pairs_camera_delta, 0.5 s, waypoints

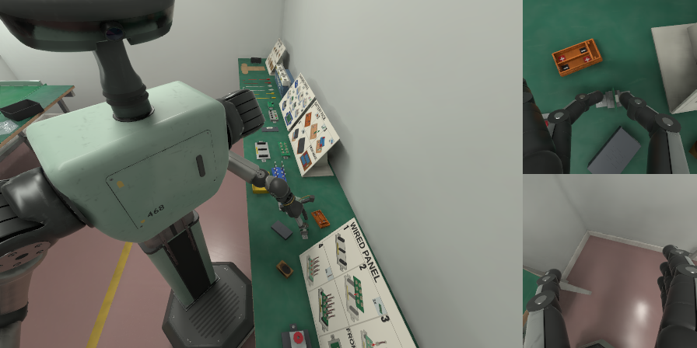R -231 691 299, 45 89 0, -85 43 -30, 126, tips 0 -75 145, 23 74 147, 0 74 147, -23 74 147. L 192 203 949, 55 64 53, -12 69 -71, 20, tips 0 22 145, 23 -102 130, 0 -16 147, -23 -100 131. Base. Camera 879, 3 -72 -70

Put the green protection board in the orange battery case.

R: position x=-113 y=-20 z=+51 rotation rx=-2.6 ry=-2.7 rz=+6.7 thumb thumb_x=+0 thumb_y=+0 thumb_z=+0 index index_x=+0 index_y=+0 index_z=+0 middle middle_x=+0 middle_y=+0 middle_z=+0 ring ring_x=+0 ring_y=+0 ring_z=+0 | L: position x=-18 y=+10 z=-5 rotation rx=+0.5 ry=-9.5 rz=-9.4 grip=-2 thumb thumb_x=+0 thumb_y=-2 thumb_z=+0 index index_x=+0 index_y=-2 index_z=-2 middle middle_x=+0 middle_y=-1 middle_z=+0 ring ring_x=+0 ring_y=-3 ring_z=-3 | base forward=+0 left=+0 turn_left=+0.0
